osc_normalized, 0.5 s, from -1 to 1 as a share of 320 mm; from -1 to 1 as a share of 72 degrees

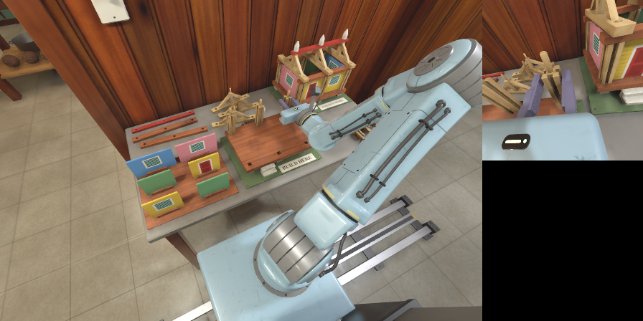R 499 -270 110, 100 0 0, 0 -100 1, 30. Base. Camera 6 154 610, 53 -24 -81, -42 -91 0

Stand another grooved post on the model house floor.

[-0.124, -0.112, 0.057, 0.006, 0.184, 0.007, 0.16, 0.000, 0.000, 0.000]
